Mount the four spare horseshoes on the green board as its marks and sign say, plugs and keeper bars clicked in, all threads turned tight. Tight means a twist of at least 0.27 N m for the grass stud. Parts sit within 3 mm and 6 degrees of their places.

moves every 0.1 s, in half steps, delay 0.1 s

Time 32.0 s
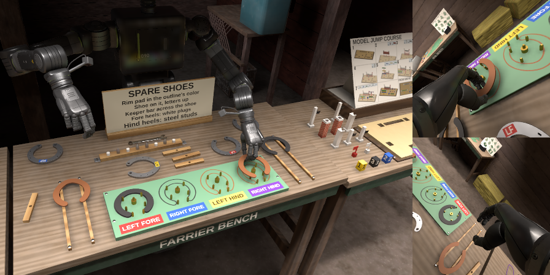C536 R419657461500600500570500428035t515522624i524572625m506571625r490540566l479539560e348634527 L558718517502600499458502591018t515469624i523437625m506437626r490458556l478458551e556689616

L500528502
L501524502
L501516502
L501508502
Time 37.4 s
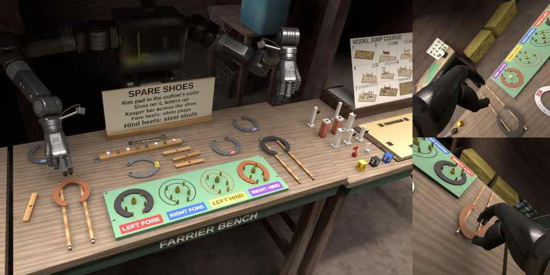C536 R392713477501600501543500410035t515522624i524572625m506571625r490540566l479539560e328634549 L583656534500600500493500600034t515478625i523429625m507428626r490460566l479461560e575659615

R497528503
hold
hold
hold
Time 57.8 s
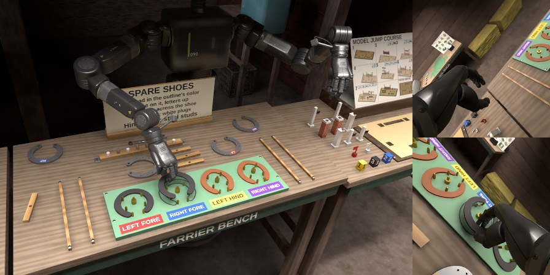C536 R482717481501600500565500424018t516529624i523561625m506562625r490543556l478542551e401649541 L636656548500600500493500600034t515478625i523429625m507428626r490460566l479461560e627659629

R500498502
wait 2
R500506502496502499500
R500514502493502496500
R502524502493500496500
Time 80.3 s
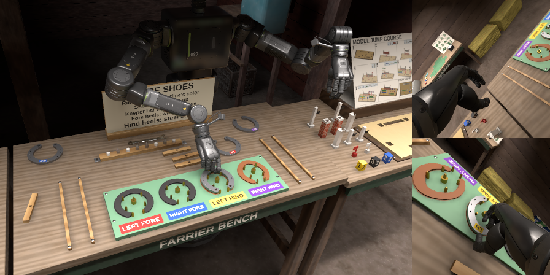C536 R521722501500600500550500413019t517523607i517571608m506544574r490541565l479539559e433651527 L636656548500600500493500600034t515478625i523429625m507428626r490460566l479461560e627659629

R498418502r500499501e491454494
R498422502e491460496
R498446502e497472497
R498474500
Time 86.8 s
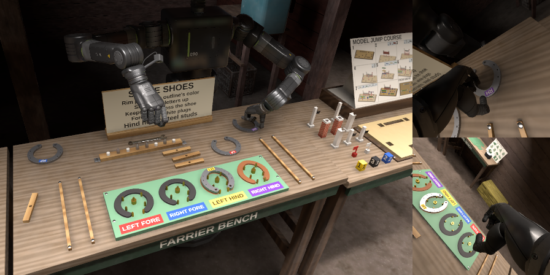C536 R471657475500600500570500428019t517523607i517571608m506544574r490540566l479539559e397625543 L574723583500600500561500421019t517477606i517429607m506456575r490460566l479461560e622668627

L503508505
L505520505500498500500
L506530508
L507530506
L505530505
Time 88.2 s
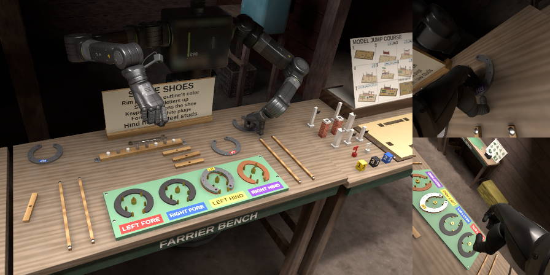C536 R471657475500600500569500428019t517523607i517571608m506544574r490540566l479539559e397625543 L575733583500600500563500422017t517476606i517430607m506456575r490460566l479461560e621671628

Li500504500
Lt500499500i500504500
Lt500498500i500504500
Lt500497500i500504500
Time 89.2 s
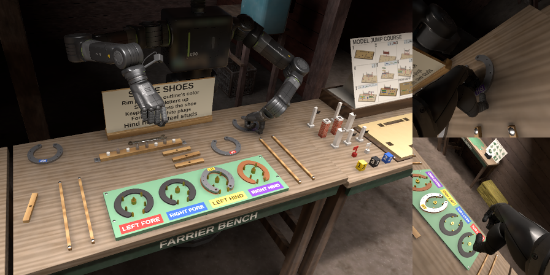C536 R471657475500600500569500428019t517523607i517571608m506544574r490540566l479539559e397625543 L575733584500600500563500422008t518470606i518437608m506456572r490460563l479461557e621671628

Lm500500497l500500498
L500500502m500500497r500500497l500500498
hold
Li505525482m500500497r500499497l500499498
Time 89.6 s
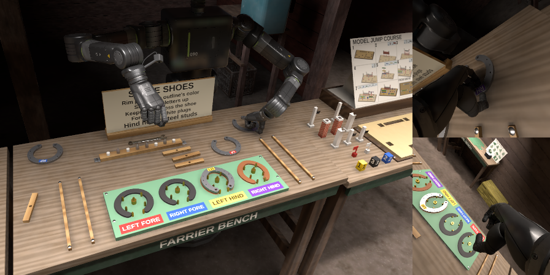C536 R471657475500600500569500428019t517523607i517571608m506544574r490540566l479539559e397625543 L575733583500600500563500422007t518469607i518437608m506456568r490460560l479460555e621671628

hold
L502496502497500497500m500500497l500499498
L499492504493500494500m500499498r499499499
L499482504488500489500
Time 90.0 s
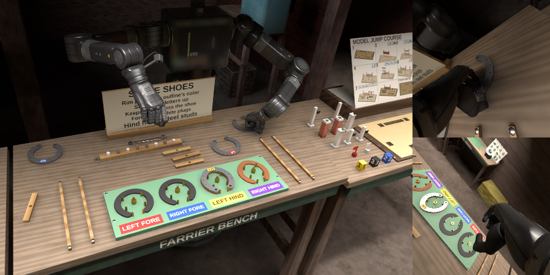C536 R471657475500600500569500428019t517523607i517571608m506544574r490540566l479539559e397625543 L575733584500600499563499422007t518469607i518437608m506456565r491459557l479459552e621671629

L497474505483500486500
L496466507475500482500m500499499r500499499l500499499
L493458511470500477500
L490454516465500472500
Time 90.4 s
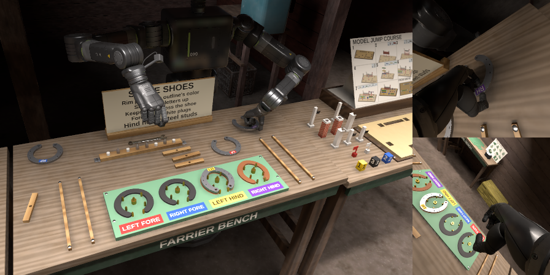C536 R471657475500600500569500428019t517523607i517571608m506544574r490540566l479539559e397625543 L575729584509599488562485423008t518469607i518437608m506455563r490458557l478459551e623668631

L488452518465500472500
L491450512477500482500
L497446505
L500442500500496500500
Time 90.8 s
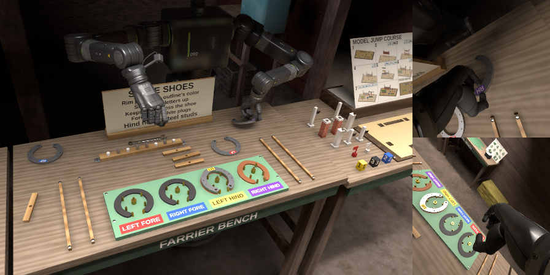C536 R471657475500600500569500428019t517523607i517571608m506544574r490540566l479539559e397625543 L573719585526591467557458429008t518469607i518437609m506455563r490458556l478458551e626665635

L498436498502490500500
L497436485500476500500i506526479r500499500
L492442472500462500500
L488454454502448502500
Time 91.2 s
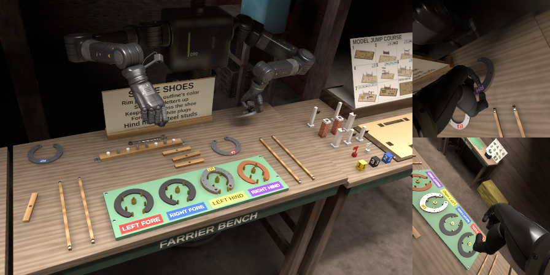C536 R471657475500600500569500428019t517523607i517571608m506544574r490540566l479539559e397625543 L573708584529590468562457434007t518468606i518436610m506455563r490457556l478458551e627661632

L487464442502440502500
L488476436500438500500t503477486
L488482438500436500500
L487488442500436502500
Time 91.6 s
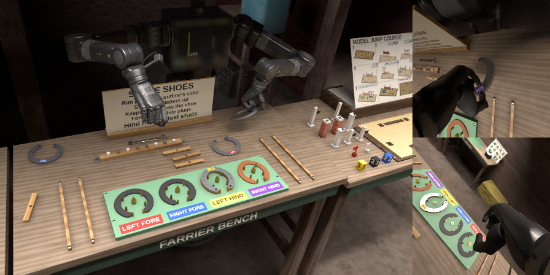C536 R471657475500600500569500428019t517523607i517571608m506544574r490540566l479539559e397625543 L571701574539590482582457462007t518468606i518436610m506455563r490457556l478458551e624660623

L489490442500436502500
L490492444500436502500
L492492447500436500500
L491494449498436500500
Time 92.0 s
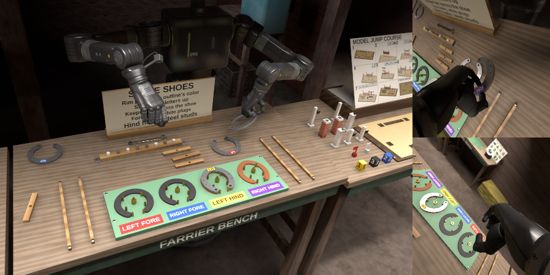C536 R471657475500600500569500428019t517523607i517571608m506544574r490540566l479539559e397625543 L569699562543590501590457501007t518468606i518436610m506455563r490457556l478458551e620661615

L493494449498436502500
L495496452498434502500
L496496456498434502500
L493496457498436502500
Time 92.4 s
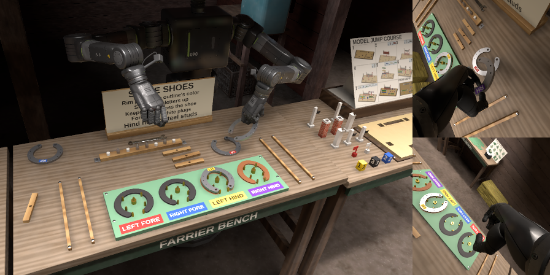C536 R471657475500600500569500428019t517523607i517571608m506544574r490540566l479539559e397625543 L567699552538590520581457541007t518468606i518436610m506455563r490457556l478458551e616662609

L496496456498436502500
L496496454498436500500
L495496452500436500500
L495496450498436502500e478496470
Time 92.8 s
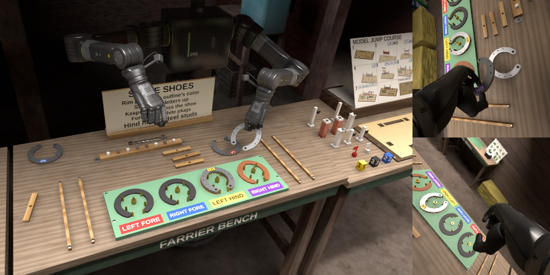C536 R471657475500600500569500428019t517523607i517571608m506544574r490540566l479539559e397625543 L566699543526590534554457572007t518468606i518436610m506455563r490457556l478458551e612663604

L494496447498436502500t502477487i506526478e476494470
L494496445498436500500
L495498443498436500500
L493500439498436500500
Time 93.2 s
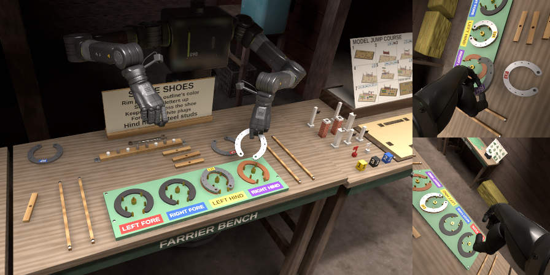C536 R471657475500600500569500428019t517523607i517571608m506544574r490540566l479539559e397625543 L564699532508590543518457588007t517468606i518436610m506455563r490457556l478458551e607662597

L494502437498438500500
L493504441496446499500
L496508448496452499500
L496512462496464499500
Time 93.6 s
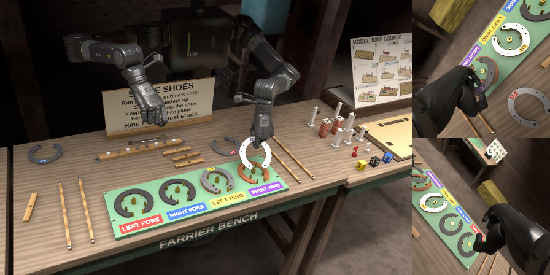C536 R471657475500600500569500428019t517523607i517571608m506544574r490540566l479539559e397625543 L562700520490590542480456588007t517468606i518436610m506455563r490457556l478458551e599662589

L497516477498476500500
L498510491498488500500
L500502498
Lt504477488i506527477
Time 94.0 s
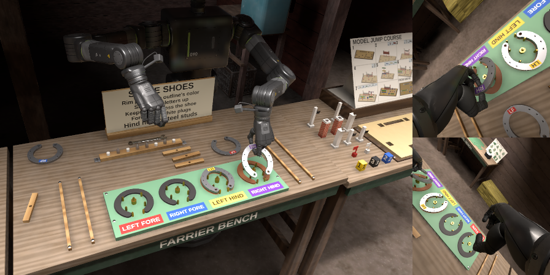C536 R471657475500600500569500428019t517523607i517571608m506544574r490540566l479539559e397625543 L561704514483590540463457582007t517468606i518436610m506455563r490457556l478458551e594662586

hold
L502494502496500499500
hold
hold
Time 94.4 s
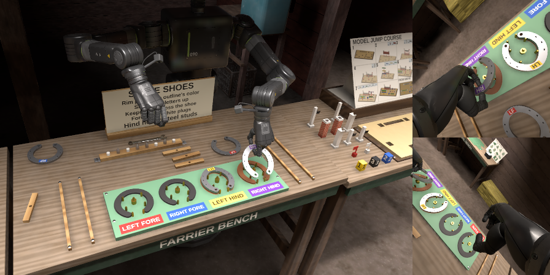C536 R471657475500600500569500428019t517523607i517571608m506544574r490540566l479539559e397625543 L561704513483590539463457583007t517468607i518436610m506455563r490457556l478458551e594662586

hold
L498510508497498503500
L498522510497496505500
L498530510497496505500
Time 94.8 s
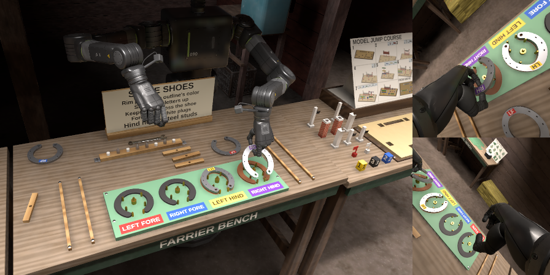C536 R471657475500600500569500428019t517523607i517571608m506544574r490540566l479539559e397625543 L560706514481591538463458583007t517468607i518437610m506455563r490457556l478458551e594663587

L499526504
L500518502
L502514502497500497500
L498512508489500493500
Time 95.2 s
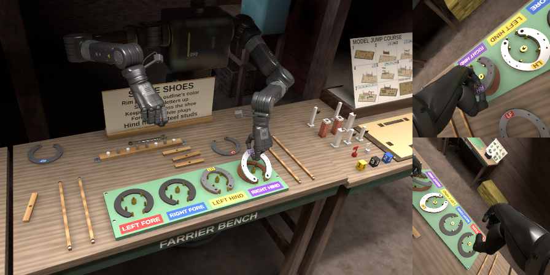C536 R471657475500600500570500428019t517523607i517571608m506544574r490540566l479539559e397625543 L560711514479590537462457582008t517468607i518437609m506455563r490457556l478458551e594667589

L497518512482500490500
L496526516476500486500
L496532518473500485500e521526534
L494534517471500485500e519526535
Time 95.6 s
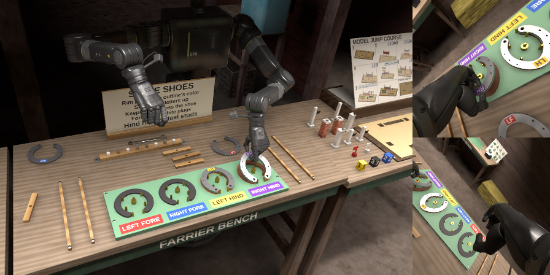C536 R471657475500600500570500428019t517523607i517571608m506544574r490540566l479539559e397625543 L559716516486596526460471587008t517469607i518437609m506455563r490457556l478458551e596670593

L494534517471502485500e513528532
L495530513473502485500e508528528
L497528512476502486500e503524523
L498520508482500490500e500516516
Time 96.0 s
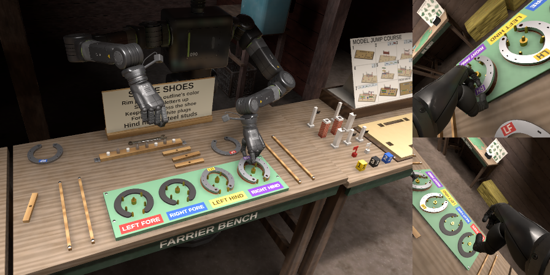C536 R471657475500600500570500428019t517523607i517571608m506544574r490540566l479539559e397625543 L559724518496600507459492591008t518469607i518437609m506455563r490457556l478458551e599676599

L499514506487500495500
hold
hold
hold
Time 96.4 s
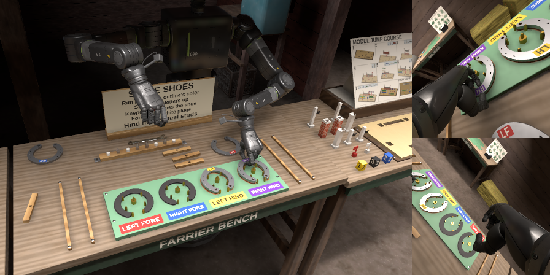C536 R471657475500600500569500428019t517523607i517571608m506544574r490540566l479539559e397625543 L558727518499600500459500591008t518469608i518438609m506455563r490457556l478458551e600679603

L502498502t502481491i504521485
Lt501493498i501508496
Lt500501500i500499500
Li500498500
Lt500502500i500498500
L502498502t500502500i500498500
Lt499506499i499494499m500501502r500501501l500501501
Lt499507500i499494499m500501505r500500503
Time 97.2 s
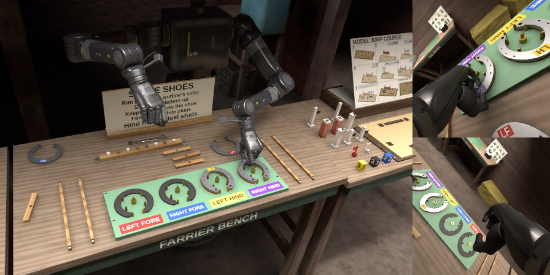C536 R471657475500600500569500428019t517523607i517571608m506544574r490540566l479539559e397625543 L558727518500600499459500591012t518472608i518435609m506455563r490457556l478458551e600679603

Lt499504499m500500506r500502506l501502505
Lm500500506r500501503l501501503
Lt500499499m500500506r500503504l501501506
Lm500501505r500502504
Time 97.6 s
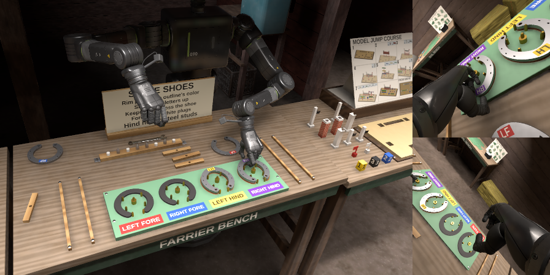C536 R471657475500600500569500428019t517523607i517571608m506544574r490540566l479539559e397625543 L558727518500600499459500591020t517477607i517429608m506455569r490459561l479460555e600679603

L502496502l500501504
L502486502
L502474502500502500500r500499501
L500466502500512498500r500499501
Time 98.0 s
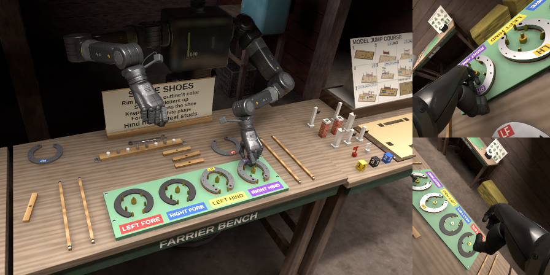C536 R471657475500600500570500428019t517523607i517571608m506544574r490540566l479539559e397625543 L559726518500600500459500591019t517477606i517429608m506456574r490461565l479461559e600679602

L499462504500528500500
L499458506500544500500
L498458508500556500500
L495458513500568500500
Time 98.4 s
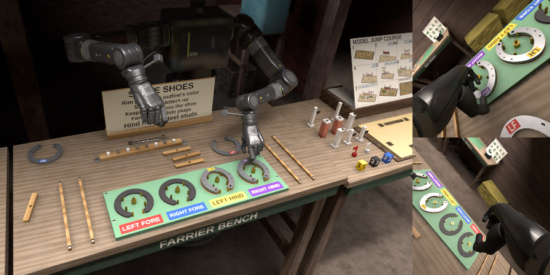C536 R471657475500600500569500428019t517523607i517571608m506544574r490540566l479539559e397625543 L558719518500600500475500597019t517477606i517429608m506456574r490460566l478461559e604675603

L492458517500580500500
L489462522500586500500e540450511
L486468526500588502500
L483478529502586502500
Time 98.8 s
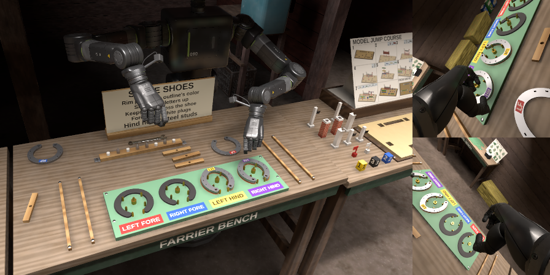C536 R471657475500600500570500428019t517523607i517571608m506544574r490540566l479539559e397625543 L557711521501600500527500596019t517477606i517429608m506456574r490460566l478461559e612666606

L481484529502586502500
L484490527500586500500
L487494522500588500500
L487500522500588500500
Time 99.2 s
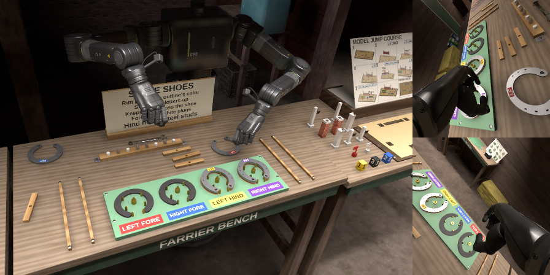C536 R471657475500600500569500428019t517523607i517571608m506544574r490540566l479539559e397625543 L553708526500600500576500565019t517477606i517429608m506456574r490460566l478461559e614661605

L484500523500588502500
L484504527500588502500
L483508529500588500500
L483516529500588500500
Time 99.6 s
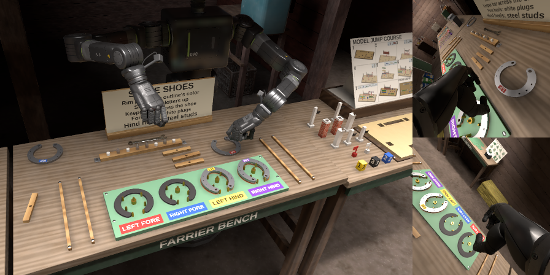C536 R471657475500600500569500428019t517523607i517571608m506544574r490540566l479539559e397625543 L550708530500600500599500510019t517477606i517429608m506456574r490460566l478461559e609661598

L484524525500586500500
L487532522500586500500e441496452
L490538518500586500500e437492451
L494540515500578500500
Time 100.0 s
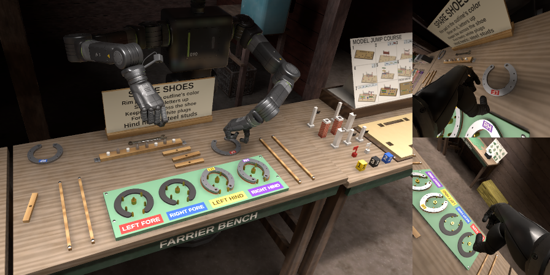C536 R471657475500600500569500428019t517523607i517571608m506544574r490540566l479539559e397625543 L547713535500600500588500452019t517477606i517429608m506456574r490460566l478461559e598662589

L498538510500564500500
L499532506498550500500
L499526504498536500500
L501516504498520500500
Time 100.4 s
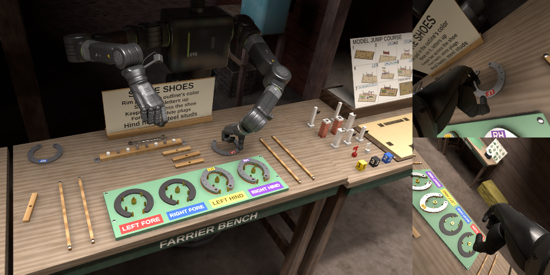C536 R471657475500600500569500428019t517523607i517571608m506544574r490540566l479539559e397625543 L546721537499600500557501418019t517477606i517429608m506456574r490460566l478461559e588662582

hold
hold
hold
L502508502
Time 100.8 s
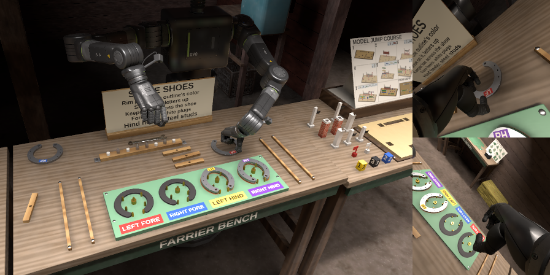C536 R471657475500600500570500428019t517523607i517571608m506544574r490540566l479539559e397625543 L546723537500600500549500413019t517477606i517429608m506456574r490460566l478461559e586662582

L502518502500500498500
L502526502
L502528502500498498500
L502528502
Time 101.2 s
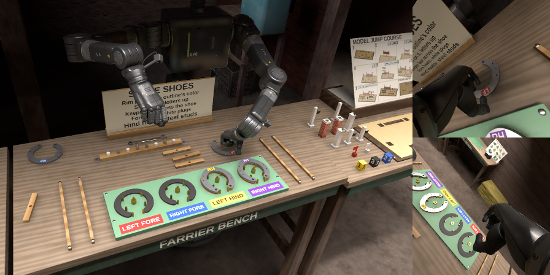C536 R471657475500600500570500428019t517523607i517571608m506544574r490540566l479539559e397625543 L546727537501600500549500413019t517477606i517429608m506456574r490460566l478461559e584663581

L502526502
L502518502
L502512502
L501506504
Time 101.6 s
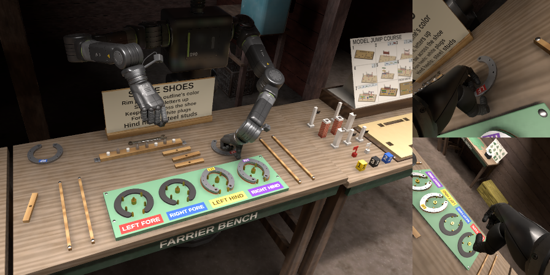C536 R471657475500600500569500428019t517523607i517571608m506544574r490540566l479539559e397625543 L546732537501600500550500413019t517477606i517429608m506456574r490460566l478461559e582666581

hold
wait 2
Lt500495500i500505500
hold
Lt501496500
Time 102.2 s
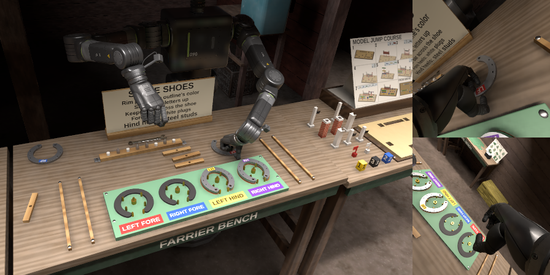C536 R471657475500600500569500428019t517523607i517571608m506544574r490540566l479539559e397625543 L546733537501600500550500413017t517476606i517431608m506456574r490460566l478461559e582666582

Li501505500
Lt500499500
Lt500501500i501505500
L500498502i499500500
